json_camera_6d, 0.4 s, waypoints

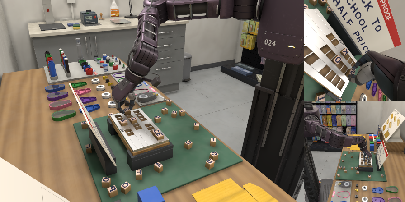R -86 28 807, 8 68 73, -89 38 -26, 7, tips 12 26 104, 13 53 105, 5 38 52, -8 35 47, -18 35 43. Base. Camera 491, 0 -89 -46
{"arm": {"position": [-0.086, 0.028, 0.807], "rotation": [0.457, 0.623, -0.635, -0.886, 0.380, -0.264], "gripper": 0.007, "thumb": [0.012, 0.026, 0.104], "index": [0.013, 0.053, 0.105], "middle": [0.005, 0.038, 0.052], "ring": [-0.008, 0.035, 0.047], "little": [-0.018, 0.035, 0.043]}, "base": [0.000, 0.000, 0.000]}

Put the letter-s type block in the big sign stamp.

{"arm": {"position": [-0.086, 0.032, 0.811], "rotation": [0.439, 0.471, -0.765, -0.898, 0.248, -0.362], "gripper": 0.000, "thumb": [0.013, 0.040, 0.100], "index": [0.015, 0.039, 0.100], "middle": [0.005, 0.038, 0.052], "ring": [-0.008, 0.035, 0.048], "little": [-0.018, 0.034, 0.043]}, "base": [0.000, 0.000, 0.000]}
